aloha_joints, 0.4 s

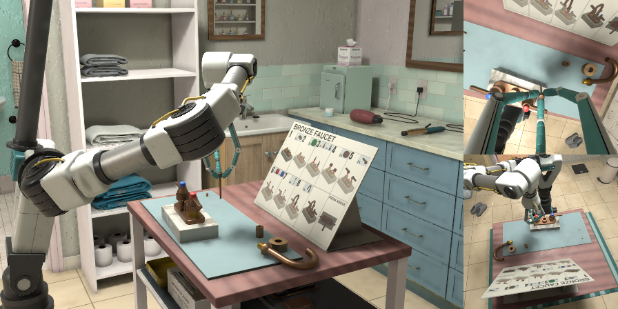R joints 132 43 -95 94 -67 104 -24, 511 -154 181, 1 -1 -100, -23 -97 0, 8, tips 0 -9 198, 10 6 198, -9 5 199. Torso joints 190. Base. Camera -34 -1403 581, 41 88 -25, 91 -42 -1
[2.313, 0.751, -1.664, 1.636, -1.166, 1.821, -0.419, 0.04, 0.000, -0.009, 0.198, 0.010, 0.006, 0.198, -0.009, 0.005, 0.199, 0.190, 0.000, 0.000, 0.000]

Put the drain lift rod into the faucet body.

[2.368, 0.668, -1.607, 1.779, -1.041, 1.798, -0.172, 0.00, 0.000, -0.001, 0.196, -0.002, -0.001, 0.194, 0.003, -0.001, 0.194, 0.190, 0.000, 0.000, 0.000]
